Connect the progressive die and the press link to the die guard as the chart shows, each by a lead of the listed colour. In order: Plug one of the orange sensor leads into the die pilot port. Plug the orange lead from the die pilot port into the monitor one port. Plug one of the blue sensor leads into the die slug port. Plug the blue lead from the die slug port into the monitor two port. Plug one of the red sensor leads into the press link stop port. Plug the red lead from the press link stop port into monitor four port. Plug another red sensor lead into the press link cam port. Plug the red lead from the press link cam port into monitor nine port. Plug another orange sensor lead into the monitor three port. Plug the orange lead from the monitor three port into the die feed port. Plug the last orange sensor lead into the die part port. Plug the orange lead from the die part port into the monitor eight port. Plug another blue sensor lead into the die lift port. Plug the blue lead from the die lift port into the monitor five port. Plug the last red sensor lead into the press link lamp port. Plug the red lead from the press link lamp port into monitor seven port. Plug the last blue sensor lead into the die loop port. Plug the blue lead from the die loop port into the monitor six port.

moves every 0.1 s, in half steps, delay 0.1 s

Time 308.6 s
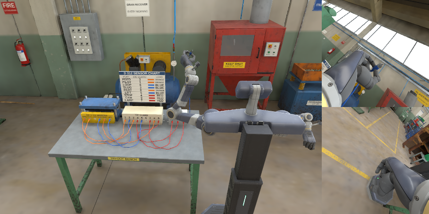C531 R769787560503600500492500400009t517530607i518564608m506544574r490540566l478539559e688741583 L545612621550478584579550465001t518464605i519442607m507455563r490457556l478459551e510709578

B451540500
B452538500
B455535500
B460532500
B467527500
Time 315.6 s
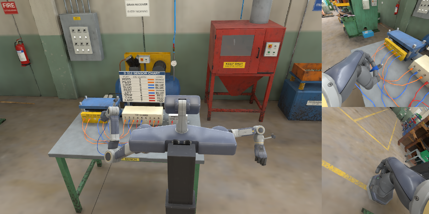C531 R668787531503600500492500400009t517530607i518564608m506544574r490540566l478539559e590740555 L392730608513582556596503473001t517465606i519442606m507455563r490457556l478459551e410750521

hold
L502498498 B503504500
B509511500
B515519500
B521526500
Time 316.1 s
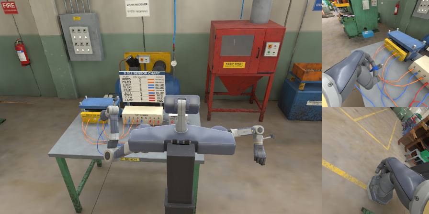C531 R665788534502600500492500400009t517530607i518564608m506544574r490540566l478539559e586740559 L389729611513582556596504473001t517465606i519442606m507455563r490457556l478459551e406750525

B526533500
B531539500
B535544501
B538548501
B539550500
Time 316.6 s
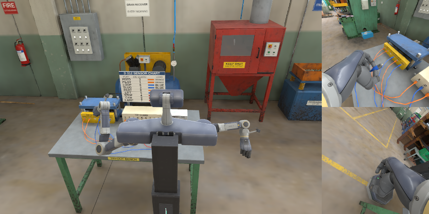C531 R644787555503600500492500400009t517530607i518564608m506544574r490540566l478539559e566740579 L368730632513582556596503473001t517465606i519442606m507455563r490457556l478459551e386750545

B541551500
B541552500
B541551500
B539549500
B537546500
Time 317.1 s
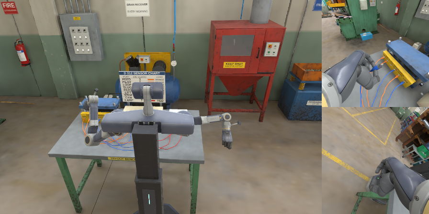C531 R617787580503600500492500400009t517530607i518564608m506544574r490540566l478539559e540740604 L341730657513582556596503473001t517465606i519442606m507455563r490457556l478459551e360750570

B533542500
B529536501
Lt503483491i504516489 B524530501
B519524500
B513517499
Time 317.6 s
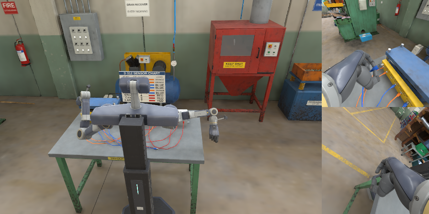C531 R600787598503600500492500400009t517530607i518564608m506544574r490540566l478539559e522740621 L323730674513582556596503473001t518464606i519442606m507455563r490457556l478459551e343750587

B507508500
hold
hold
hold
hold
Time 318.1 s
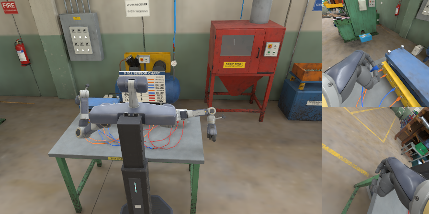C531 R599787599503600500492500400009t517530607i518564608m506544574r490540566l478539559e521740623 L322729675513582556596503473001t518464606i519442606m507455563r490457556l478459551e341750589

hold
hold
hold
hold
hold
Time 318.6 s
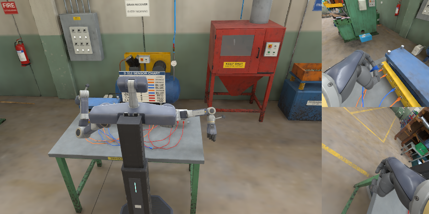C531 R598787599503600500492500400009t517530607i518564608m506544574r490540566l478539559e520740623 L322730676513582556596503473001t518464606i519442606m507455563r490457556l478459551e341750589

L502508498498500500500
L502522498494498501500
L502542496488496499500
L501560494484494500500
L503576492478492500500
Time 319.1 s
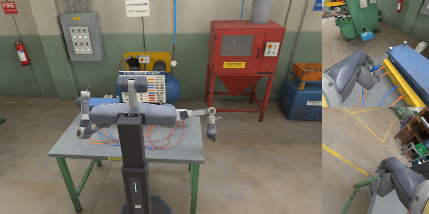C531 R598787599503600500492500400009t517530607i518564608m506544574r490540566l478539559e520740623 L322739675512586550597501475001t518464606i519442606m507455563r490457556l478459551e343753589

L505588491476492500500e513518493
L505592491474492501500e513518493
L503592490474490501500e516518498
L505594491474490501500e516518502
L505594493474492501500e517514504
